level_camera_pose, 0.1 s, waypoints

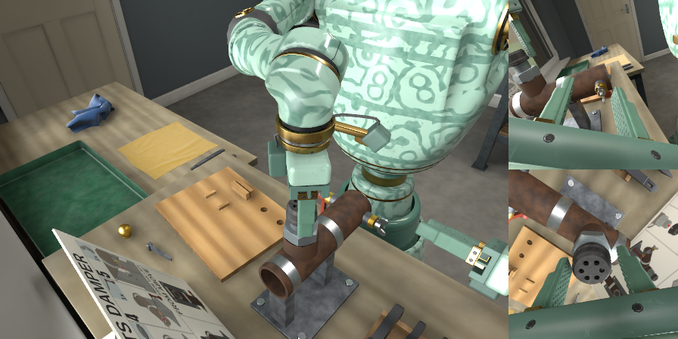R 48 374 378, 0 100 0, 2 0 -100, 56. L 246 434 389, -71 0 70, 58 55 59, 47. Base. Camera 609, -3 62 79, 100 5 0
R512593345500600500502500400056 L562608347429500570558555559047 B500500500

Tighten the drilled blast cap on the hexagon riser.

R512593345500600499566500425056 L562609347429500571559555559047
